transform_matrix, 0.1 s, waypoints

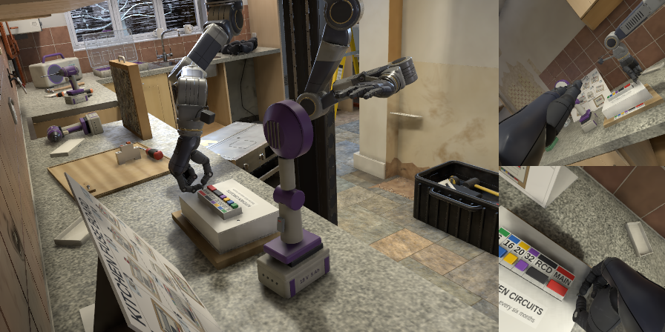R 610 21 986, -31 25 -92, 81 -44 -39, 0, tips 17 35 106, 19 53 108, 7 45 66, -10 42 59, -22 41 54. L 316 313 1090, 62 -17 -76, -74 20 -64, 28, tips 55 -104 74, 26 -142 100, 4 -153 102, -18 -145 97, -40 -123 85. Base. Camera 1323 633 1402, -78 -51 -37, -51 85 -10
right matrix: 0.502 0.807 -0.311 0.610 0.862 -0.442 0.247 0.021 0.062 -0.393 -0.918 0.986; gripper: 0.000; thumb: 0.017 0.035 0.106; index: 0.019 0.053 0.108; middle: 0.007 0.045 0.066; ring: -0.010 0.042 0.059; little: -0.022 0.041 0.054
left matrix: -0.264 -0.737 0.622 0.316 -0.964 0.202 -0.170 0.313 0.000 -0.645 -0.764 1.090; gripper: 0.028; thumb: 0.055 -0.104 0.074; index: 0.026 -0.142 0.100; middle: 0.004 -0.153 0.102; ring: -0.018 -0.145 0.097; little: -0.040 -0.123 0.085
base: 0.000 0.000 0.000

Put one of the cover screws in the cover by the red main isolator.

right matrix: 0.503 0.809 -0.304 0.610 0.862 -0.444 0.245 0.021 0.064 -0.385 -0.921 0.986; thumb: 0.017 0.039 0.104; index: 0.019 0.051 0.107; ring: -0.010 0.041 0.059; little: -0.021 0.041 0.054
left matrix: -0.264 -0.737 0.622 0.316 -0.964 0.203 -0.169 0.313 -0.001 -0.644 -0.765 1.090; gripper: 0.029; index: 0.026 -0.144 0.097; middle: 0.004 -0.152 0.103; ring: -0.018 -0.144 0.098; little: -0.040 -0.122 0.086
base: 0.000 -0.001 0.001
